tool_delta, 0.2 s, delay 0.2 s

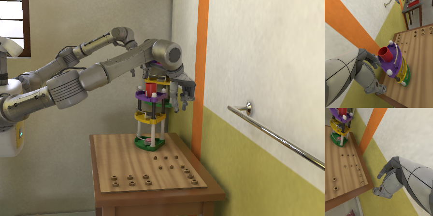R 75 321 1447, 0 100 0, 62 0 78, 17, tips 15 27 134, 17 75 135, 7 47 80, -11 43 71. L -113 307 2136, 0 100 0, -82 0 57, 63, tips 12 -11 134, 26 -90 135, 7 -90 135, -11 -43 71. Base. Camera 663, 1 22 98, 100 -3 0

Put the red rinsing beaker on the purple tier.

R500500501500500500499t500501500i500500500m500500500r500501499 L468583557500500452500t500500500i500501500m500500500r500500499 B500500500
